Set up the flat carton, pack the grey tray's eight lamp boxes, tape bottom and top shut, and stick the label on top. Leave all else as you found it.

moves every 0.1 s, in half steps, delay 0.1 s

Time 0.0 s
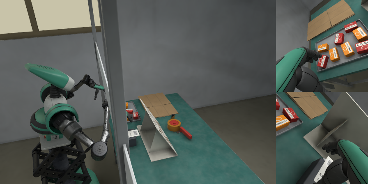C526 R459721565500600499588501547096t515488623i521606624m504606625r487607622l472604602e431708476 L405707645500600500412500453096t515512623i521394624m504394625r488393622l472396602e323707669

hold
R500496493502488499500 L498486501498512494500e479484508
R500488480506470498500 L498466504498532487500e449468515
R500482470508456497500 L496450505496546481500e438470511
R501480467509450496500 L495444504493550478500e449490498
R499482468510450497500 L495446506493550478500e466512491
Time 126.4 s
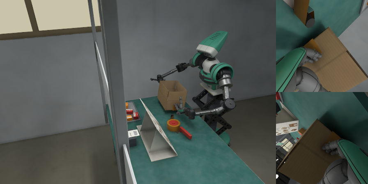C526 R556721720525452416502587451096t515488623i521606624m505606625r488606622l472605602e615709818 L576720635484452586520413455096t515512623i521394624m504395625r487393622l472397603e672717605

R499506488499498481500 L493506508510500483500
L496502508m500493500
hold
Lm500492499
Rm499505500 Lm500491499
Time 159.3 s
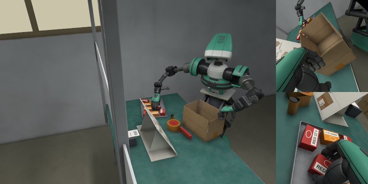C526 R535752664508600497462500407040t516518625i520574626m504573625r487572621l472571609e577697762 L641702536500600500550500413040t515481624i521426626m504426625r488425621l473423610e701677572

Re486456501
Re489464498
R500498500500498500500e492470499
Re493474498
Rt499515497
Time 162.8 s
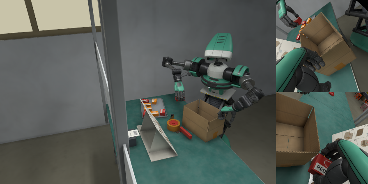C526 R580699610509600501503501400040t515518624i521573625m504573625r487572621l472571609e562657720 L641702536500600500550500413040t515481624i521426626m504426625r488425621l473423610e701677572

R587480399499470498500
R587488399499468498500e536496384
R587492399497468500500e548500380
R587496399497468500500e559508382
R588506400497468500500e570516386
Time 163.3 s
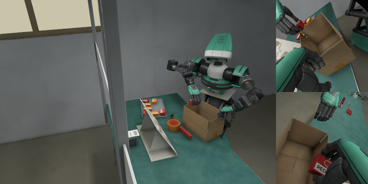C526 R603694584509600504531501405040t515518624i521573625m504573625r487572621l472571609e570655690 L641702536500600500550500413040t515481624i521426626m504426625r488425621l473423610e701677572

R578536410498472501500
R564568425498476501500t500515497i499493499m501496498r500498500l499499500
R539602451497486500500
R515624477497494500500
R501634494e499562496
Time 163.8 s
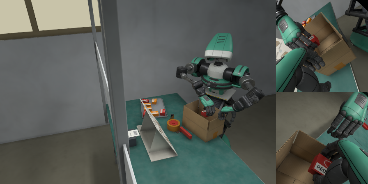C526 R619713566508600505550501413040t515518624i521574625m505573625r487572622l471571609e587668665 L641702536500600500550500413040t515481624i521426626m504426625r488425621l473423610e701677572

R498636501e499560498
R498634501e504562499
R498628501e510566497
R500602500e513554498
R501576502e512540496
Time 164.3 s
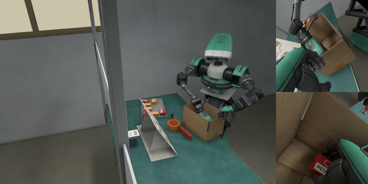C526 R619746566508600505550501413040t515518624i521574625m505573625r487572622l471571609e589683664 L641702536500600500550500413040t515481624i521426626m504426625r488425621l473423610e701677572

R498538501
R498512501
hold
Rm500496499l501499500
R500500500t499511498i500494499m500497499
Rt500504500i500498500m500499500r500499500l500499500
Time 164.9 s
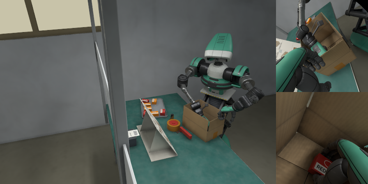C526 R619751566507600505550500413040t515519624i521574625m504573625r487572622l472571609e590686664 L641702536500600500550500413040t515481624i521426626m504426625r488425621l473423610e701677572

Rt500499500i500501500m500501500r500501500l499501500
Rt500499500i500502500r500502500l499502500
Rt500499500i500502500m500502500r500503500l500503500
Rt500498500i500502500m500503500r500503500l500503500
Rt500495500i500505500m500506500r500507500l500507500
Rt500494500i500506500m500506500r500508500l501509500
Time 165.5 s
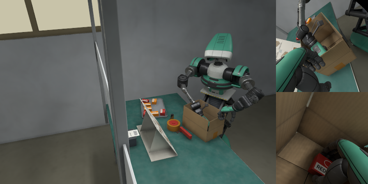C526 R619751566507600505550500413048t515515625i521577625m504577625r487577622l471576609e590686664 L641702536500600500550500413040t515481624i521426626m504426625r488425621l473423610e701677572

Rt500496500
Rm500502500l501504500
Rl500503500
hold
R501496502t500501500
R501488502
R500472500
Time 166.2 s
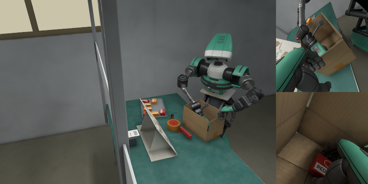C526 R619751566508600505550500413056t515511625i521582625m504582625r487583622l472585609e590686664 L641702536500600500550500413040t515481624i521426626m504426625r488425621l473423610e701677572

R500438500
R498406501
R498380501e486438505
R500370500e492430503
R500364500e498430501
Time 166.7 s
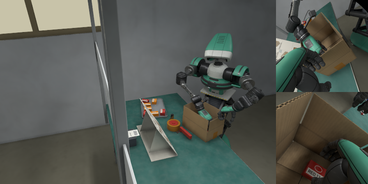C526 R619730566507600504550500413055t515511625i521582625m504582625r487583622l472585609e587673666 L641702536500600500550500413040t515481624i521426626m504426625r488425621l473423610e701677572

R499366506502498499500e501440502
R487370520502494499500e494442512
R473384540501488502500
R453418572502482503500
R435454598504476502500
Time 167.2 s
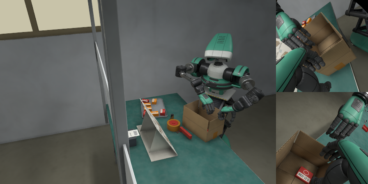C526 R615698571507600505554500416055t515511625i521582625m504582625r487583622l472585609e582660671 L641702536500600500550500413040t515481624i521426626m504426625r488425621l473423610e701677572

R425486610504472502500e433506582
R422500613504470502500e440508584
R423508614505470504500e449510585
R426510615507470502500e456518582
R426512615506470501500e463518585
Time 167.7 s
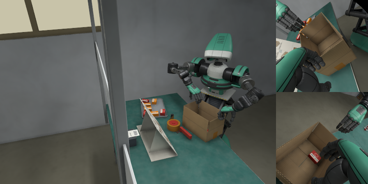C526 R596695599502600508573504432056t515511625i521582625m504582625r487583622l472585609e567662693 L641702536500600500550500413040t515481624i521426626m504426625r488425621l473423610e701677572

R423516614504472502500
R423520611504474502500
R426530612505476504500
R428538611504478502500e486516582
R426540609504480502500
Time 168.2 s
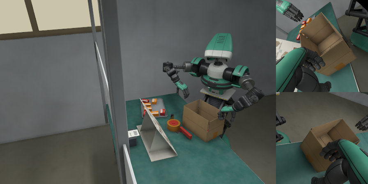C526 R579699625498599510585507449056t515511625i521582625m504582625r487583622l472585609e561667710 L641702536500600500550500413040t515481624i521426626m504426625r488425621l473423610e701677572

R426542609504482502500
R426546609504482502500
R428546611502482503500
R428546611502482503500e509510570
R429544609502482503500e513506568
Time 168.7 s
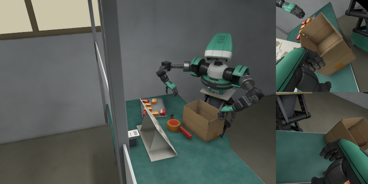C526 R558710656494599511593510465056t515511625i521582625m504582625r487583622l472585609e561672735 L641702536500600500550500413040t515481624i521426626m504426625r488425621l473423610e701677572

R428546608503482500500e513508555
R428550608503482500500e514512549
R428554605502484503500
R435570600502488503500
R441582591501492502500
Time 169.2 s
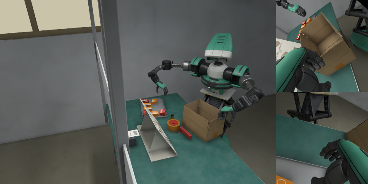C526 R540722683490599510597512479056t515511625i521582625m504582625r487583622l472585609e565674748 L641702536500600500550500413040t515481624i521426626m504426625r488425621l473423610e701677572

R447598579
R456598568503498500500
R474566542
hold
R500502500
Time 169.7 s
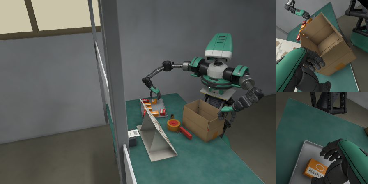C526 R529742699490599511598511482056t515511625i521582625m504582625r487583622l472585609e566678751 L640702536500600500550500413040t515481624i521426626m504426625r488425621l473423610e701677572

hold
hold
hold
R498534501t500505500i500495500m500496500r500495500l500494500
R497564502
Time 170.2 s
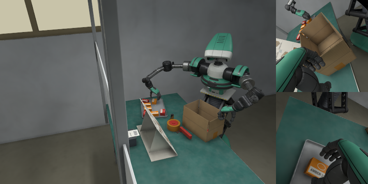C526 R529744699490599511598512482054t515512625i521581625m504581625r487582622l472584609e566679750 L641702536500600500550500413040t515481624i521426626m504426625r488425621l473423610e701677572

R500554503i500495500m500495500r500495500l500495500
R498520501498502501500t500504500i500495500m500496500r500495500l500494500
Rt500504500i500495500m500496500r500495500l500494500
Rt500504500i500495500m500496500r500495500l500494500
Rt500499500i500501500m500496500r500495500l500495500
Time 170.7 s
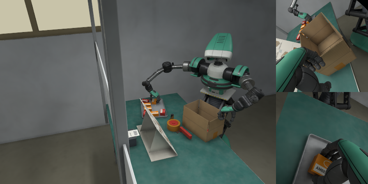C526 R529751699490599511597512481043t515517625i521574625m504575625r487574622l472574609e566680749 L641702536500600500550500413040t515481624i521426626m504426625r488425621l473423610e701677572

Rt500504499i500499500m499500500l500498500
Rt500510498i500496499r500499500
Rt500517497i500493499m500499499r500498499
R505492496i500492498m501497499
R520454473i500491498m501496499r501497499l500499500e498484501
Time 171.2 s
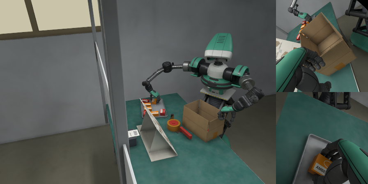C526 R529751699490599511597512481041t516519624i521574625m504575625r487573622l472572609e566680749 L641702536500600500550500413040t515481624i521426626m504426625r488425621l473423610e701677572

R537414445e497474500
R551396428500502500500r501498500
R558404417500506500500t499515498i500492499
R564418408500510500500
R568432400500514500500
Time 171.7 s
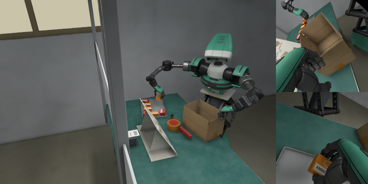C526 R542729680489599511597513477041t516519624i521574625m504574625r488573622l472571609e565675747 L641702536500600500550500413040t515481624i521426626m504426625r488425621l473423610e701677572

R571440398500516497500
R572442395499516498500e484486445
R574444395499516498500e486482441
R574446395500518500500e487482432
R573446394500518500500e491482427
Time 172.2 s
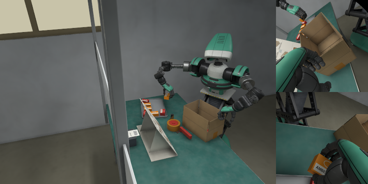C526 R558715656492599513593512465041t516519625i521574625m504574625r488573622l472571609e561673735 L641702536500600500550500413040t515481624i521426626m504426625r488425621l473423610e701677572

R572446395497518500500e495480422
R572444395497516500500e500476416
R572446395499518498500e506474414
R575450393500520500500e512474409
R574456391498524501500e519474414
